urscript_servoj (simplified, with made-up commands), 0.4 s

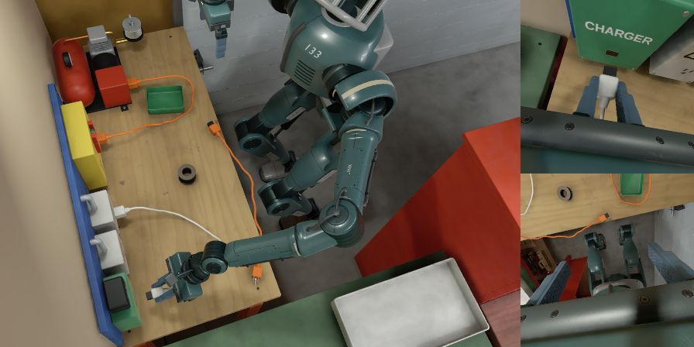R joints 140 19 -99 91 -43 98 -108, 351 -34 1180, 0 0 -100, 0 -100 0, 110. L joints 97 58 -124 77 -108 22 37, 638 432 834, 70 -1 -71, -1 -100 -1, 24. Torso joints 329. Base. Camera 612 732 2099, -24 -38 -90, -93 35 10
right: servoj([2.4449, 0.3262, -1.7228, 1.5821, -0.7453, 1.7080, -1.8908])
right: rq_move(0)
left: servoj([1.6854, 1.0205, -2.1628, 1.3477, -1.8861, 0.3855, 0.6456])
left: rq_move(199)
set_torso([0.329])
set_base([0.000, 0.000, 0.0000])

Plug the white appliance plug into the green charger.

left: servoj([1.6637, 0.9819, -2.1576, 1.2871, -1.8264, 0.3697, 0.5970])
left: rq_move(255)
set_base([0.000, 0.000, -0.0002])
